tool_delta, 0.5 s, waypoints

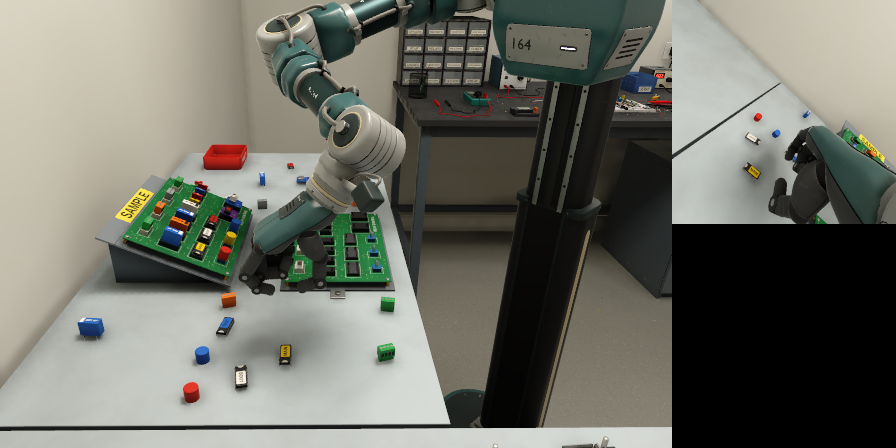R -61 370 552, 1 100 0, -99 1 -15, 15, tips 18 26 106, 17 68 108, 6 44 74, -10 40 66, -21 39 60. Base. Camera 456, 0 44 90, 100 -1 0

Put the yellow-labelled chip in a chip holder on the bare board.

R511503559500500509501t500500500i500500500m500500501r500500501l500500500 B500500500
